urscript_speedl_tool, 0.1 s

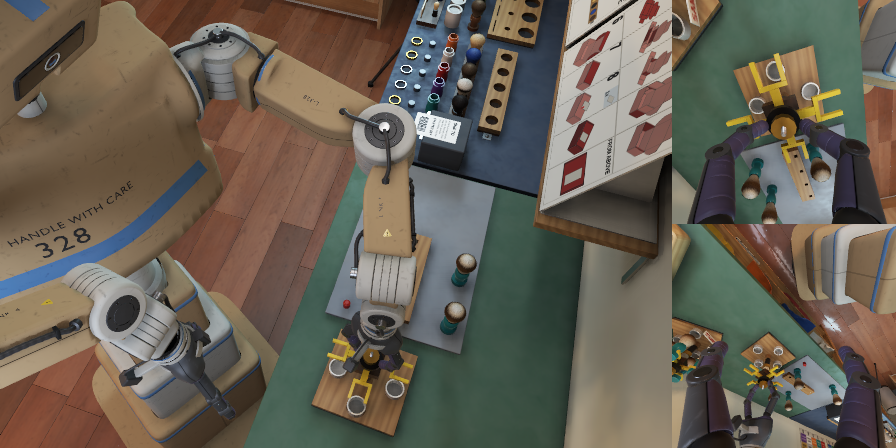R -175 878 293, 20 98 10, -46 0 89, 126, tips 0 -74 146, 0 74 147. L 88 996 360, -1 100 0, -83 -1 56, 35, tips 0 26 146, 0 -26 147. Base. Camera 1151, 2 84 54, 100 -2 0

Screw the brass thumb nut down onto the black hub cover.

speedl(in_tool([0.000, 0.000, 0.000, 0.00, 0.00, 0.00]), a=5) # right
rq_move(0) # right
set_thumb([0.000, 0.000, 0.000]) # right
set_index([0.000, 0.000, 0.000]) # right
speedl(in_tool([0.000, 0.000, 0.000, 0.00, 0.00, 0.00]), a=5) # left
rq_move(183) # left
set_thumb([0.000, 0.000, 0.000]) # left
set_index([0.000, 0.000, 0.000]) # left
set_base([0.000, 0.000, 0.00])
